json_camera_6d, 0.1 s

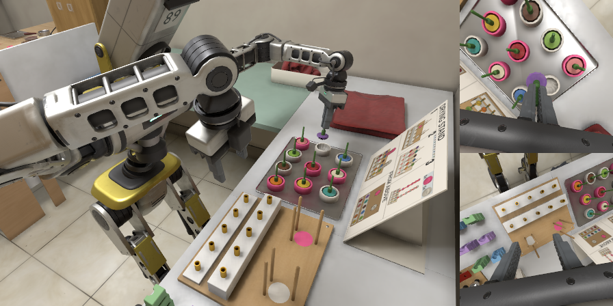R 1 19 546, 13 62 77, 63 -65 42, 54. L 322 -96 1017, -7 88 46, -7 -47 88, 5. Base. Camera 1489, -4 -80 -60
{"right": {"position": [0.001, 0.019, 0.546], "rotation": [-0.766, -0.429, 0.478, 0.629, -0.653, 0.422], "gripper": 0.054}, "left": {"position": [0.322, -0.096, 1.017], "rotation": [-0.995, -0.030, -0.090, -0.066, -0.466, 0.883], "gripper": 0.005}, "base": [0.000, 0.000, 0.000]}

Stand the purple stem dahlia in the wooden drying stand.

{"right": {"position": [0.010, 0.021, 0.557], "rotation": [-0.743, -0.486, 0.459, 0.640, -0.716, 0.278], "gripper": 0.054}, "left": {"position": [0.303, -0.099, 0.977], "rotation": [-0.985, -0.122, -0.121, -0.072, -0.347, 0.935], "gripper": 0.005}, "base": [0.000, 0.000, 0.000]}
